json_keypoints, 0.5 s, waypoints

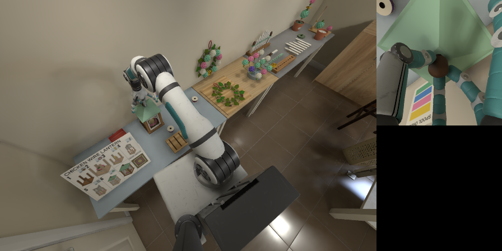R 716 84 273, -1 0 -100, 100 1 -1, 20, tips 0 -21 145, 90 -29 145, 10 14 146, -9 13 145, -89 -29 145. Base. Camera 1 152 1067, 43 -27 -86, -53 -85 0
{"arm": {"points": [717.3, 83.7, 392.7, 695.9, 83.8, 272.9, 736.0, 84.3, 272.5], "thumb": [0.0, -21.0, 145.3], "index": [89.5, -28.7, 144.8], "middle": [9.7, 13.9, 145.5], "ring": [-9.4, 13.3, 145.3], "little": [-89.4, -28.9, 144.7]}, "base": [0.0, 0.0, 0.000]}

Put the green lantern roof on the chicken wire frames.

{"arm": {"points": [717.3, 82.5, 378.6, 703.2, 82.7, 258.7, 728.8, 83.0, 258.4], "thumb": [0.0, -0.2, 132.5], "index": [89.5, -28.6, 144.9], "middle": [-0.5, -0.8, 135.0], "ring": [0.9, -1.4, 134.8], "little": [-89.3, -28.9, 144.7]}, "base": [0.1, 0.0, 0.000]}
